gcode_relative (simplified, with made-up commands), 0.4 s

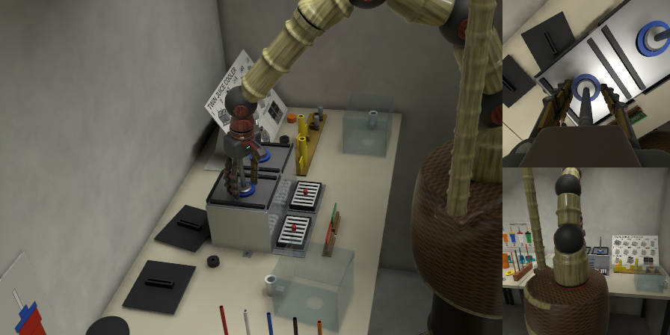R 478 456 178, 14 1 -99, 8 -100 0, 62. Base. Camera -666 1104 1164, 70 -42 -58, -57 -82 -10

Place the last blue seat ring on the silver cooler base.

G91 G1 X0.0 Y0.0 Z0.0 A0.0 B0.0 C0.0 S77.2
